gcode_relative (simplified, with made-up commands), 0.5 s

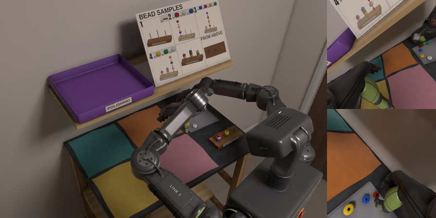R 670 -333 43, -1 1 -100, 99 10 0, 20, tips 15 23 124, 15 71 126, 6 44 74, -10 40 66, -21 39 60. L 488 -62 234, 0 0 -100, -100 0 0, 96, tips 15 12 123, 21 -106 124, 4 -106 125, -13 -107 122, -28 -104 102. Base. Camera -127 656 1119, 53 -55 -65, -71 -70 2

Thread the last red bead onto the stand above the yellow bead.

T1 G91 G1 X-0.9 Y-1.9 Z-15.1
